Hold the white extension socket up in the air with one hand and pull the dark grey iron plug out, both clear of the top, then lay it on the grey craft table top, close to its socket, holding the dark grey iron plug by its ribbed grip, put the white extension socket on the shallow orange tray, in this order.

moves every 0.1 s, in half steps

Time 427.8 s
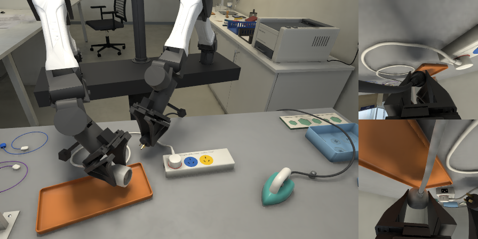C535 R466615344567571479533496594045 L477613379454569444575497434035

L473548487496496502500
L479544489
L487534489
L494526490
L496518492496498500500
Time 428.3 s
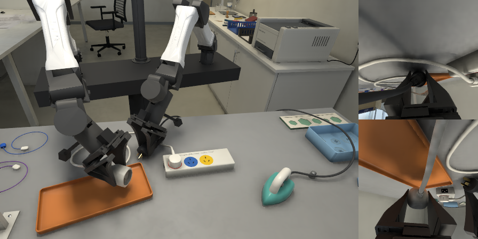C535 R466615344567571479533496594045 L475622378454568443576497435035

L496516494
L498516496
hold
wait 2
L498516498500498500515
hold
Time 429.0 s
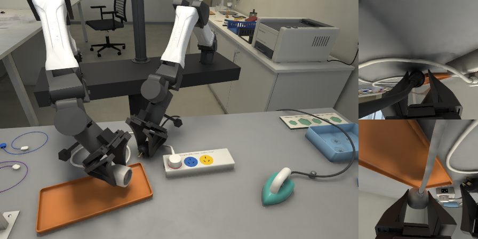C535 R466615344567571479533496594045 L475621378454568443576496435050

hold
L496518500500500500500
hold
hold
hold
